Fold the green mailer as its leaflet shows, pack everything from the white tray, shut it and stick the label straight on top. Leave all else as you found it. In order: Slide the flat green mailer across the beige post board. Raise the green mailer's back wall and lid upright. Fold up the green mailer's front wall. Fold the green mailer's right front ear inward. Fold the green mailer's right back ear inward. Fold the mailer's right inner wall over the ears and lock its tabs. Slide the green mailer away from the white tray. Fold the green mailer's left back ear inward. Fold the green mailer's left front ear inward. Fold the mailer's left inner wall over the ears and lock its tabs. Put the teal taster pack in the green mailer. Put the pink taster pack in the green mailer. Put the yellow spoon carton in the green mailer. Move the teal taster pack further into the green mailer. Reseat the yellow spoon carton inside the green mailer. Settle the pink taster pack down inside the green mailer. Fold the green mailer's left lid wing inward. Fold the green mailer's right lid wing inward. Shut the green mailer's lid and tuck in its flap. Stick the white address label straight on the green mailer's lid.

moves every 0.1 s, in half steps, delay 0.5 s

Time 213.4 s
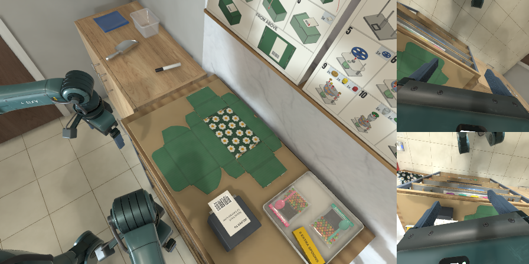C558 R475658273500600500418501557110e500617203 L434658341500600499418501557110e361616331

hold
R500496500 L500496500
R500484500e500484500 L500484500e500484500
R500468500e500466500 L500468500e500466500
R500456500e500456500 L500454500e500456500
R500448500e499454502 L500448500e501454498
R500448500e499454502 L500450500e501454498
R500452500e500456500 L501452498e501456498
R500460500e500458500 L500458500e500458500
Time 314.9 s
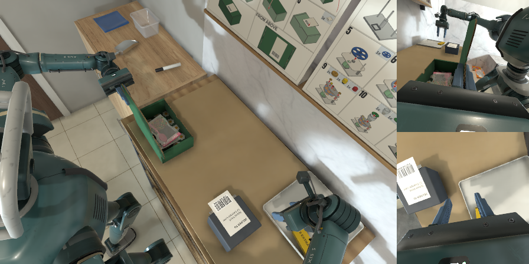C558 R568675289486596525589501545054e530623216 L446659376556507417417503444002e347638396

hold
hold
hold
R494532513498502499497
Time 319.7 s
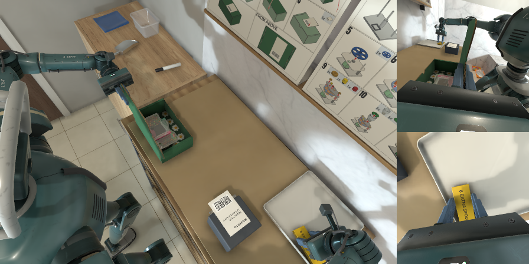C558 R587697276489597522591501541038e532632223 L446659376556507417417503444002e347638396

hold
hold
hold
hold
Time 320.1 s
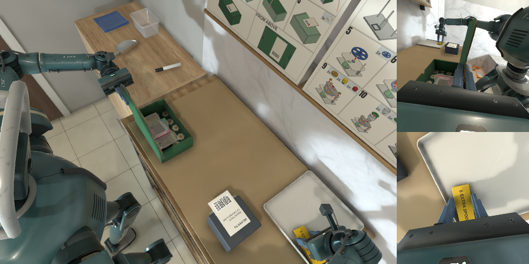C558 R587697276489597522591501541038e532632223 L446659376556507417417503444002e347638396

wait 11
R501512496
R501496498
R500466500
R495432503501500498497
R487414511
R484422514
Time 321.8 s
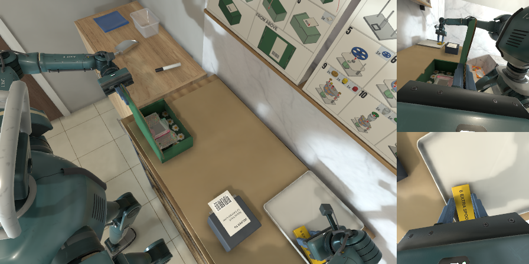C558 R587697276489597522591501541038e532632223 L446659376556507417417503444002e347638396

R488452511500500500497
R495484505
R498500499500500500497
R500502500
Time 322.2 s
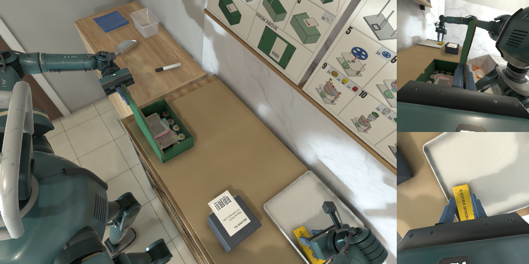C558 R587689276490597522591501541035e531629221 L446659376556507417417503444002e347638396

R500502500500500500497
hold
R500500500500500500497
hold
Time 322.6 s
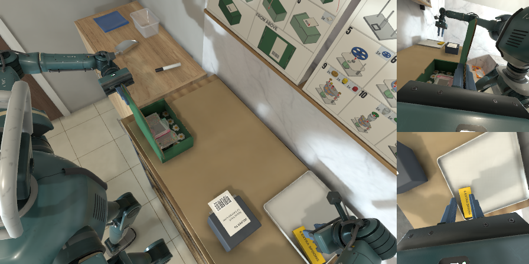C558 R585678278490597522591500541030e531625220 L446659376556507417417503444002e347638396

R500500500502500501497
hold
R500502500500500500497
hold
